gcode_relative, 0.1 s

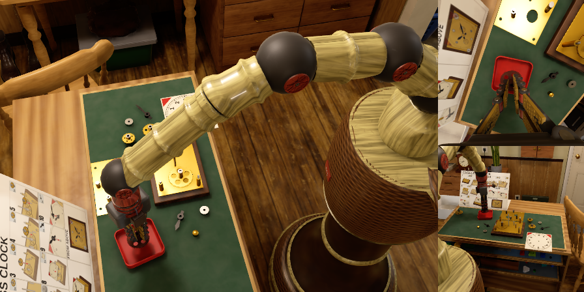R 736 215 91, 0 0 -100, -76 -65 0, 10. Base. Camera 556 718 1220, -3 -57 -82, -100 1 3

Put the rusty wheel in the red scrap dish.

G91 G1 X0.1 Y-1.5 Z-6.9 A0.0 B0.0 C0.0 S0.4
